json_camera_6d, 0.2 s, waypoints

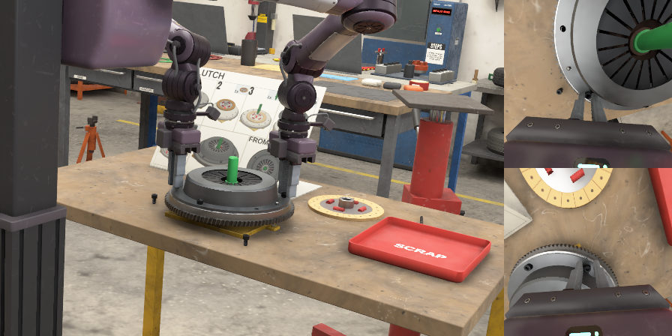R 76 47 1576, -8 97 25, 56 25 -79, 20. L -165 27 1571, -9 97 24, 56 25 -79, 12. Base. Camera 1296, 9 -97 -24
{"right": {"position": [0.076, 0.047, 1.576], "rotation": [0.825, -0.071, 0.561, 0.559, 0.251, -0.790], "gripper": 0.020}, "left": {"position": [-0.165, 0.027, 1.571], "rotation": [0.824, -0.067, 0.562, 0.560, 0.249, -0.790], "gripper": 0.012}, "base": [0.000, 0.000, 0.000]}

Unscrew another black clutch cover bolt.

{"right": {"position": [0.077, 0.048, 1.574], "rotation": [0.976, 0.031, 0.216, 0.201, 0.257, -0.945], "gripper": 0.027}, "left": {"position": [-0.166, 0.026, 1.573], "rotation": [0.975, 0.035, 0.218, 0.202, 0.256, -0.945], "gripper": 0.027}, "base": [0.000, 0.000, 0.000]}
